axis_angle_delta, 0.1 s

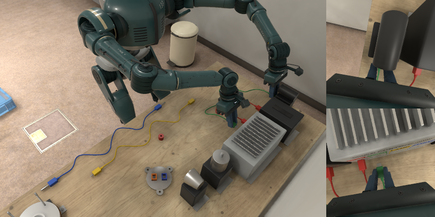R 596 6 835, 36 2 -93, -1 -100 -2, 17. L 625 271 837, 25 0 -97, -1 -100 0, 17. Base. Camera 852 -657 1653, -46 47 -75, 70 72 2

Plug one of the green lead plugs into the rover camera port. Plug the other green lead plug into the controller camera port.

right position: 0.1 0.0 -0.1; rotation: -0.04 1.00 0.02 0.1; gripper: 0.0
left position: 1.4 0.0 -0.1; rotation: -0.01 -1.00 -0.02 1.2; gripper: 0.0
base: 0.0 0.0 0.0
